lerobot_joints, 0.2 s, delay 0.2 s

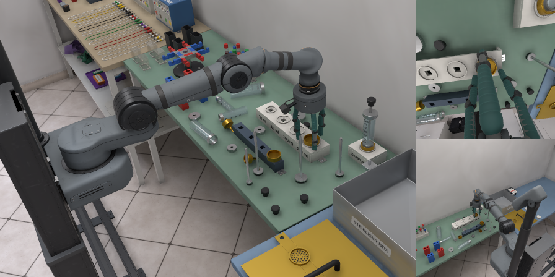R joints 12 -3 78 29 -23 85 -71, 741 -112 61, 4 2 -100, 59 -81 1, 70. Torso joints 783. Base. Camera -36 -1131 1069, 30 74 -60, 88 -46 -13
{"j1.pos": 12.3, "j2.pos": -3.1, "j3.pos": 77.6, "j4.pos": 28.7, "j5.pos": -22.9, "j6.pos": 84.7, "j7.pos": -70.5, "grip.pos": 55, "t1.pos": 783.5, "forward.pos": 0.0, "left.pos": 0.0, "turn_left.pos": 0.0}

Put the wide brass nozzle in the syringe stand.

{"j1.pos": 16.5, "j2.pos": -8.6, "j3.pos": 61.7, "j4.pos": 54.7, "j5.pos": -19.0, "j6.pos": 72.7, "j7.pos": -70.8, "grip.pos": 55, "t1.pos": 783.5, "forward.pos": 0.0, "left.pos": 0.0, "turn_left.pos": 0.0}
